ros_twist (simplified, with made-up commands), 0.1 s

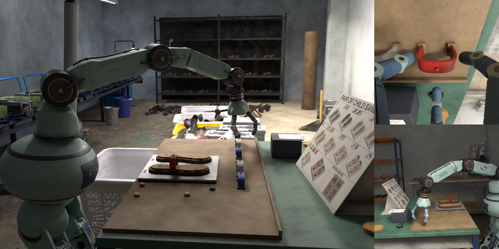R 630 364 915, 17 0 -99, 48 87 9, 75, tips 0 -45 146, 40 23 147, -40 23 147. Base. Camera 593 -1249 1299, -12 97 -21, 99 12 -1

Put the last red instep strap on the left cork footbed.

twist: {linear: {x: 0.001, y: 0.003, z: -0.012}, angular: {x: 0.00, y: 0.00, z: 0.00}}
gripper: {position: 0.075}
thumb: {thumb_x: 0.000, thumb_y: 0.000, thumb_z: 0.000}
index: {index_x: 0.000, index_y: 0.000, index_z: 0.000}
middle: {middle_x: 0.000, middle_y: 0.000, middle_z: 0.000}
cmd_vel: {linear: {x: 0.000, y: 0.000}, angular: {z: 0.00}}
